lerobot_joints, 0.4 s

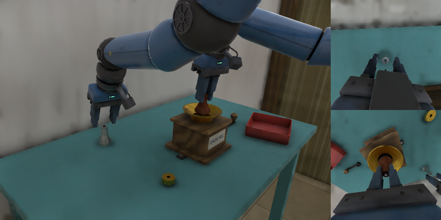R joints -29 15 90 -5 -96 27, 509 -4 165, 17 0 -98, -1 100 0, 20. L joints 2 29 50 1 -57 -2, 675 229 76, 37 0 -93, 0 -100 1, 46. Torso joints 816. Base. Camera -11 501 391, 76 -55 -36, -57 -82 5
{"right_j1.pos": -28.5, "right_j2.pos": 14.7, "right_j3.pos": 90.4, "right_j4.pos": -4.8, "right_j5.pos": -96.3, "right_j6.pos": 26.8, "right_grip.pos": 22, "left_j1.pos": 1.6, "left_j2.pos": 28.8, "left_j3.pos": 50.2, "left_j4.pos": 1.0, "left_j5.pos": -57.1, "left_j6.pos": -1.7, "left_grip.pos": 49, "t1.pos": 816.1, "forward.pos": 0.0, "left.pos": 0.0, "turn_left.pos": 0.0}

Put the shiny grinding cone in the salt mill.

{"right_j1.pos": -28.0, "right_j2.pos": 16.6, "right_j3.pos": 98.9, "right_j4.pos": -5.0, "right_j5.pos": -106.6, "right_j6.pos": 25.4, "right_grip.pos": 0, "left_j1.pos": 1.4, "left_j2.pos": 30.8, "left_j3.pos": 41.9, "left_j4.pos": 0.9, "left_j5.pos": -50.3, "left_j6.pos": -1.7, "left_grip.pos": 7, "t1.pos": 816.2, "forward.pos": -0.1, "left.pos": 0.1, "turn_left.pos": 0.0}
